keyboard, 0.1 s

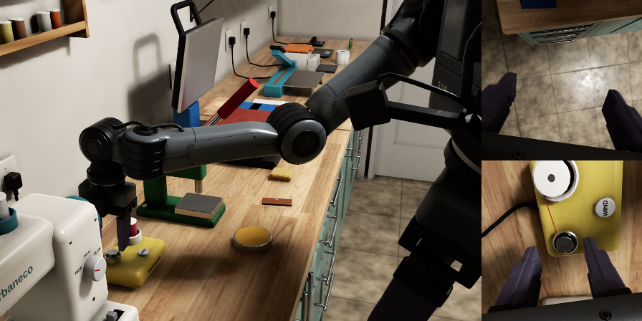R -254 556 847, -7 100 2, 97 7 -25, 47. L 124 257 310, -25 95 20, 58 -2 82, 94. Base. Camera 643, 0 42 91, 100 0 0

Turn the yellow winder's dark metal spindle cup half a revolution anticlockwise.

R> e8 l1
